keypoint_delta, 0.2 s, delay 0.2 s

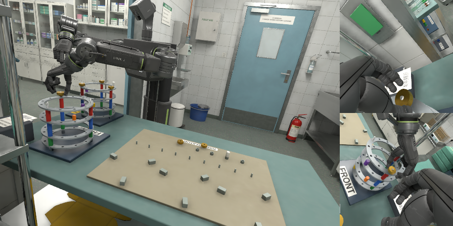R -438 140 860, 0 100 0, 19 0 -98, 30, tips 13 18 105, 20 61 105, 5 61 105, -8 34 55, -18 33 50. L -396 212 709, -9 100 0, 100 9 2, 31, tips 13 -16 105, 20 -60 106, 5 -59 105, -9 -36 47, -18 -35 43. Base. Camera 400, 4 33 94, 99 -13 0

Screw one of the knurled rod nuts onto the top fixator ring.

R499500500500501504502501495t500500500i500500500m500500500r500500499l500500500 L479500483499503500480495500t500505499i500495500m500494500r500502506l500502505 B500500500
